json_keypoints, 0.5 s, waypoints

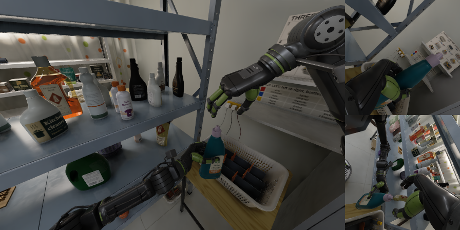R 397 -213 1273, 31 -1 -95, 6 100 1, 68, tips 15 5 124, 24 88 125, 7 88 125, -10 40 66, -21 39 59. L 413 -215 1079, -13 -99 -2, -99 13 -1, 42, tips 14 -18 124, 20 -74 125, 4 -75 125, -13 -75 121, -27 -88 110. Base. Head -7 30. Camera 114 -14 1437, 86 -10 -50, -12 -99 0
{"right": {"points": [359.7, -211.8, 1387.1, 394.1, -257.1, 1272.6, 399.3, -169.0, 1273.4], "thumb": [15.4, 5.2, 123.9], "index": [24.1, 88.5, 125.4], "middle": [6.6, 88.5, 125.1], "ring": [-9.9, 39.9, 66.0], "little": [-21.1, 39.3, 59.5]}, "left": {"points": [429.1, -95.6, 1081.4, 382.7, -210.4, 1078.9, 443.8, -218.6, 1079.3], "thumb": [14.3, -17.9, 124.2], "index": [20.1, -74.1, 125.2], "middle": [3.7, -75.0, 125.0], "ring": [-13.1, -75.3, 121.5], "little": [-27.4, -87.5, 109.7]}, "base": [0.0, 0.0, 0.000], "head": [-0.121, 0.520]}

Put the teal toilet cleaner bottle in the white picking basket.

{"right": {"points": [359.0, -211.4, 1386.6, 393.7, -255.4, 1272.1, 398.3, -169.5, 1272.8], "thumb": [15.4, 8.8, 123.9], "index": [24.1, 86.1, 125.4], "middle": [6.6, 86.0, 125.1], "ring": [-10.0, 39.9, 65.6], "little": [-20.8, 39.4, 59.5]}, "left": {"points": [429.7, -100.2, 1078.6, 388.9, -215.4, 1075.6, 435.2, -222.3, 1075.9], "thumb": [18.0, -49.9, 115.2], "index": [20.1, -54.4, 120.3], "middle": [4.3, -66.5, 122.9], "ring": [-13.6, -71.2, 121.1], "little": [-27.2, -88.5, 109.7]}, "base": [-0.1, 0.0, 0.000]}
